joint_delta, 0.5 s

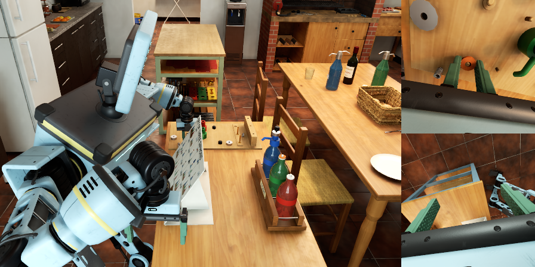R joints 131 57 -72 111 110 -116 -51, 421 -298 359, 0 -1 -100, -94 -34 0, 110. L joints 114 138 -113 118 80 -67 100, 96 609 31, 2 -1 -100, 88 48 1, 26. Torso joints 414. Base. Camera 699 -749 941, -31 80 -50, 93 37 2

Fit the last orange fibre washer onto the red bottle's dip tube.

R497501499501499502499500 L476431661459587379490475 T501 B500500500
